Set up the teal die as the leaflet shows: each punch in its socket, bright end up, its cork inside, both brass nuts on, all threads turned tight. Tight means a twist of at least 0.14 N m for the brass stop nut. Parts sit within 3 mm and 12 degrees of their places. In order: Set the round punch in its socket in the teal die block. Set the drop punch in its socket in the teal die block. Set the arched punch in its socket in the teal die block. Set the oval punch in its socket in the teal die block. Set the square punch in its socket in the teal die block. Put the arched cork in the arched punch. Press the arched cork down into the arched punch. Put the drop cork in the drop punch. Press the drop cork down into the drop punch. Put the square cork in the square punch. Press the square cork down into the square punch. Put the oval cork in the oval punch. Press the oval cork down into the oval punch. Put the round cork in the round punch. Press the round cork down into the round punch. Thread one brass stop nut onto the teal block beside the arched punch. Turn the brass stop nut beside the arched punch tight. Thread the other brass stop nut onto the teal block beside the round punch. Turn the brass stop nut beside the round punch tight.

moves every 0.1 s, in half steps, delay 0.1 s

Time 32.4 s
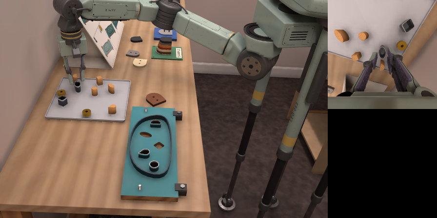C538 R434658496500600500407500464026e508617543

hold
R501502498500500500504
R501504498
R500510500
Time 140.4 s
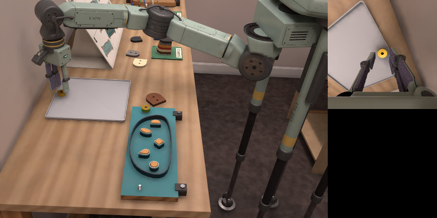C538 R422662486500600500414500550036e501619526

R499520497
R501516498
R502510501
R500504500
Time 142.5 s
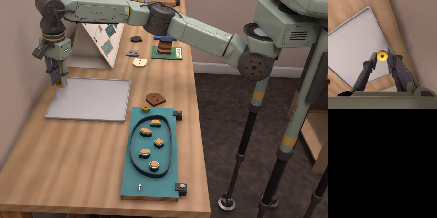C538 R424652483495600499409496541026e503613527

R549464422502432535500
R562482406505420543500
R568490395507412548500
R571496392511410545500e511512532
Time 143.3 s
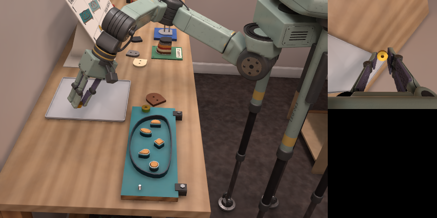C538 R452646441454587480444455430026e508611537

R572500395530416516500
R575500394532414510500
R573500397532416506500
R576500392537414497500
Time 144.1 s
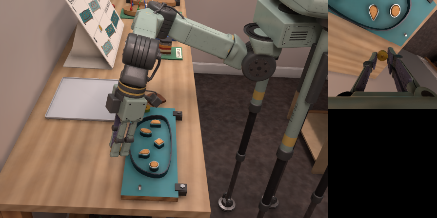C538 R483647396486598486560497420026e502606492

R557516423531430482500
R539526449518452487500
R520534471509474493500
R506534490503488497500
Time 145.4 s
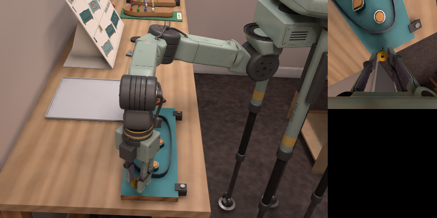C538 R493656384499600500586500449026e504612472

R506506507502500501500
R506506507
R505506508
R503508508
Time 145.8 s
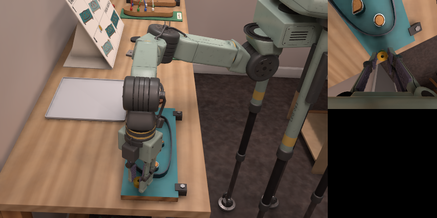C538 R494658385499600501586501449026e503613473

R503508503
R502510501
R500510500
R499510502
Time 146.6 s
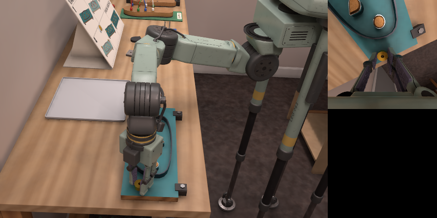C538 R494661386499600501586501449026e503614474

R500504500500548500500
R500504500500596500500
R500504500500618500500
R500504500500622500500
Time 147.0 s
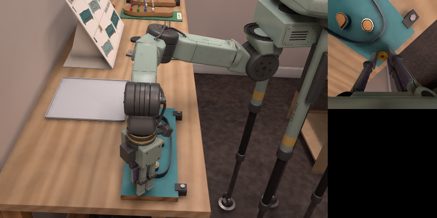C538 R494661386499600501555501417026e503613474

R500504500500620500500
R500504500500620500500
R500504500500620500500
R500504500500622500500
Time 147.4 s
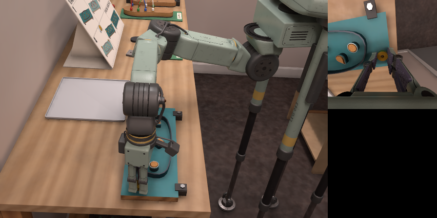C538 R494661386500600501461501408026e504609475

R500504500500620500500
R500504500500618500500
R500504500500620500500
R502504501500622500500
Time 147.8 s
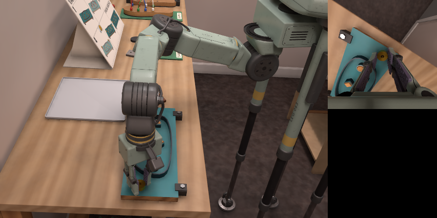C538 R494661386501600500405501469026e505606475

R502504501500622500500e499500504
R502504501500618500500
R502504501500620500500e499500504
R502504501500620500500e497508503
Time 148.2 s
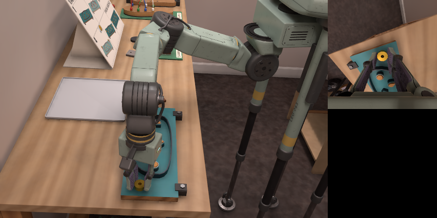C538 R494661386500600499416501554026e505605476

R502504501501620498500
R502504501501620498500e500500500
R502504501500620500500e497506503
R503504499500620500500
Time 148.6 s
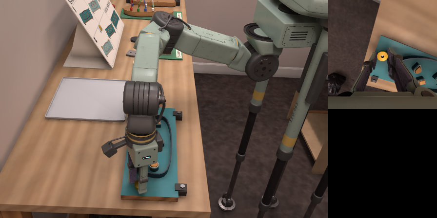C538 R494662386499600499487501599026e505605476

R503504499501620498500e502498501
R500504500500622500500e498506499
R500504500500622500500
R500504500498610499500
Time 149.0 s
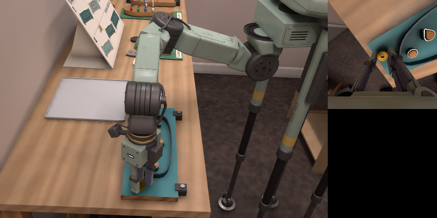C538 R494662386499600500568501574026e505605476

R501502498498572499500
R501502498500528500500
hold
R500502500500500500500
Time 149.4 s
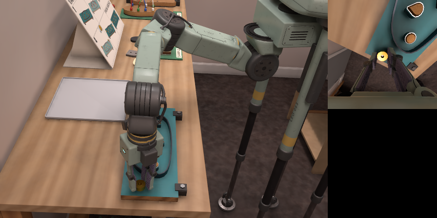C538 R494662386499600500587501549026e506603476

R500504500500500500510
R501504498500500500508
hold
R500498500
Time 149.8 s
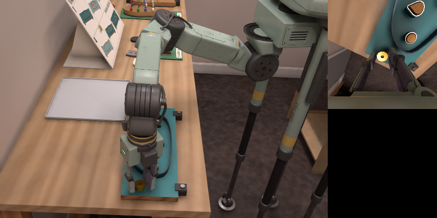C538 R494662386499600500588501548034e506603476

R499498502500492500500
R500498500500452500500
R500500500500408500500
R500500500502384501500
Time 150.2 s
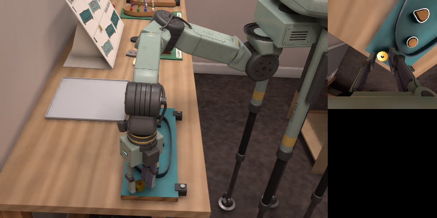C538 R494662386499600499566501575034e505605476

R500502500502382501500
R501500498503380499500
R500502500503380499500
R500500500500382500500
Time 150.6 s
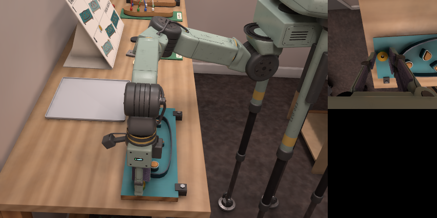C538 R494662386500600500485500599034e504609475

R500500500500382500500
R500500500500380500500
R502500501500382500500
R500500500500380500500
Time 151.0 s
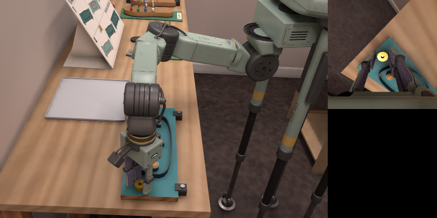C538 R494662386500600500415500553034e503613475

R500500500502380501500
R500500500502380501500
R500500500500382500500
R500502500500384500500
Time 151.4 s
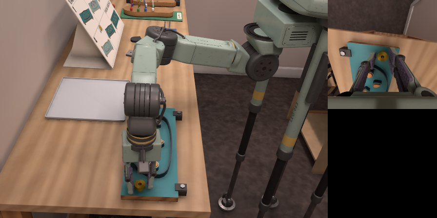C538 R494662386500600500405500469034e502615475

R499500502500380500500
R500500500502382501500
R500500500502380501500
R501500498500380500500
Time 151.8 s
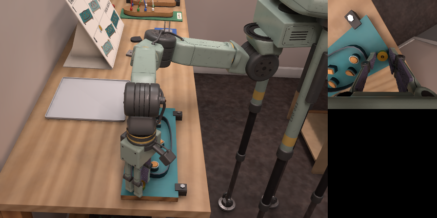C538 R494662386499600500464500407034e502618474

R500500500500382500500
R499500502500384500500
R500502500502382501500e502494501
R500500500502380501500
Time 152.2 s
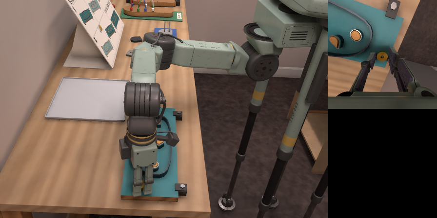C538 R494662386499600500548500412034e502618474

R500500500500390500500
R500500500500430500500
hold
R500500500500496500500
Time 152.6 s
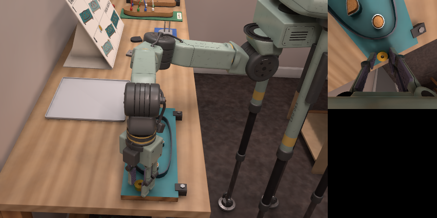C538 R494662386499600500586501449034e502619474

R500500500
R500500500500500500486
hold
hold
hold
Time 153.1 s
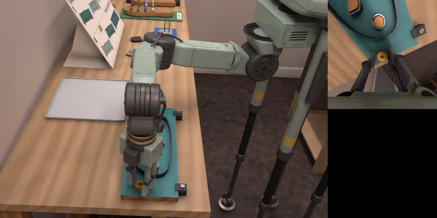C538 R494662386499600500586501449028e502619474

hold
hold
R500500500501508498500
R500500500501548498490
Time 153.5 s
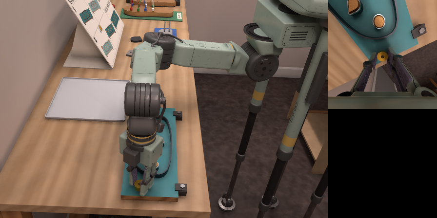C538 R494662386499600500586501449026e502619474

R500500500500594500500
R500500500500614500500
R500500500500616500500
R500500500500620500500
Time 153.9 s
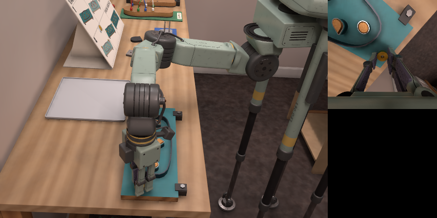C538 R494662386500600501536501407026e502617474

R500500500500620500500
R500500500500620500500
R500500500500618500500
R500500500500616500500
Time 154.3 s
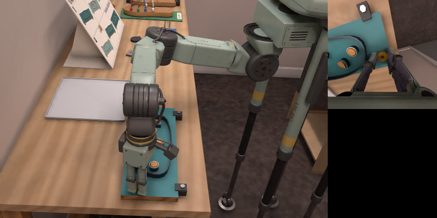C538 R494662386500600500452501412026e503614475

R500500500500620500500
R500500500500620500500
R500500500500622500500
R500500500500618500500
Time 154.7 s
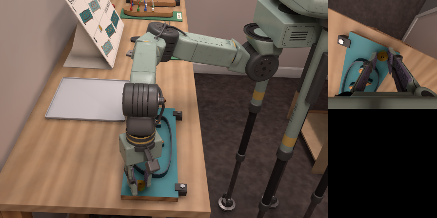C538 R494662386501600500402501482026e504611475

R500500500500616500500
R500500500500618500500
R500500500500622500500
R500500500500620500500
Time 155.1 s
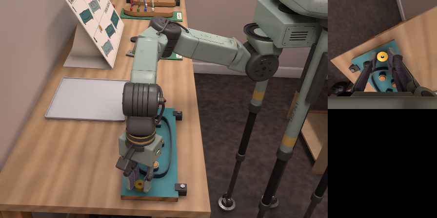C538 R494662386500600500422500562026e505607476

R500500500500620500500e504488500
R500500500500620500500e500498500
R500500500500622500500
R500500500500620500500e498506499
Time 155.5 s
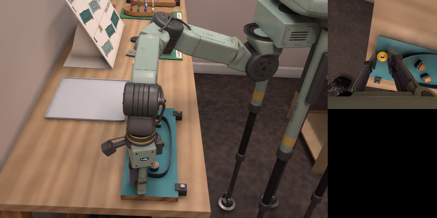C538 R494662386500600500498500600026e505605476

R500500500500620500500
R500500500501618498500
R500500500500610500500
R502500501500570500500
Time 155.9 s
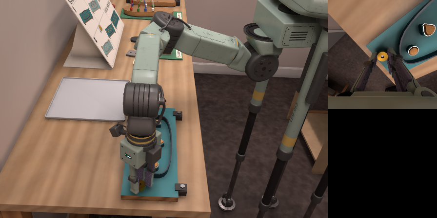C538 R494662386500600500575500566026e506603476

R502500501500528500500
hold
hold
R500500500500498500510
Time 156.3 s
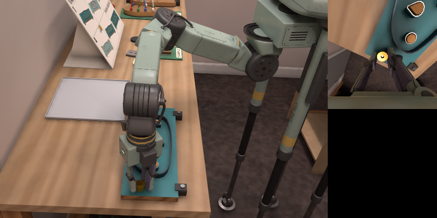C538 R494662386500600500588500548026e507602476

R500500500500498500508
hold
R500500500500500500500
R500500500500492500500
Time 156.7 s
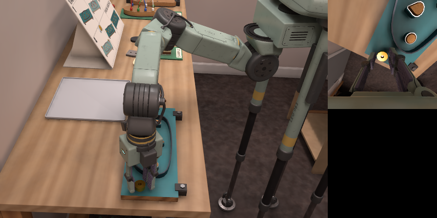C538 R494662386500600500587500549034e507602476

R500500500500452500500
R500500500500408500500
R500500500500386500500
R500500500500382500500
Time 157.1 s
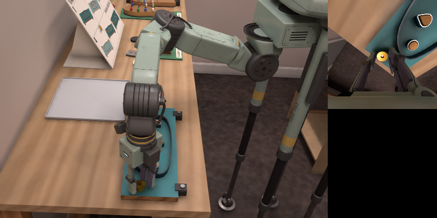C538 R494662386500600500558500582034e505605476

R500500500500380500500
R500500500500380500500
R500502500500382500500
R500500500500382500500
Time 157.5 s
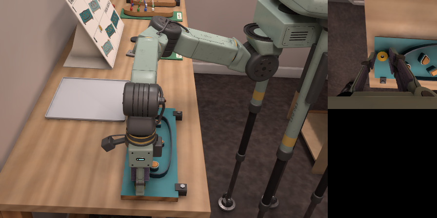C538 R494662386500600500485500599034e504609476

R500500500500380500500
R500500500499382502500
R500500500500382500500
R500500500500380500500
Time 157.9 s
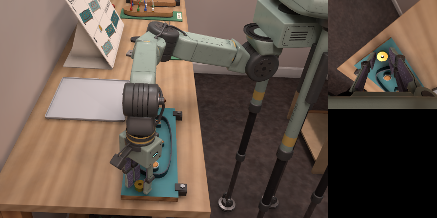C538 R494662386500600500410500543034e503613475

R500500500500380500500
R500500500500382500500
R500500500500382500500
R500500500499384502500
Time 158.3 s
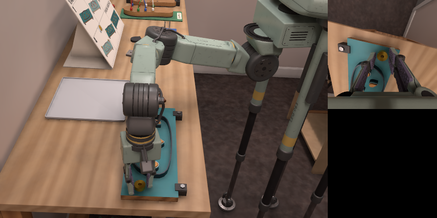C538 R494662386500600500405500467034e502615475

R500500500499380502500
R500502500500380500500
R500502500502382501500
R500500500500382500500
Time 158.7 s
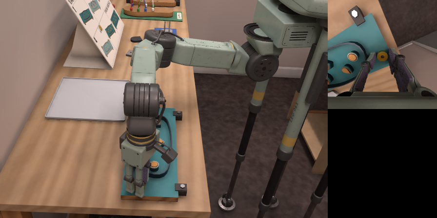C538 R494662386500600500473500404034e502618474

R503498499500380500500
R500500500500380500500
R500500500500380500500e501494498
R500500500500390500500
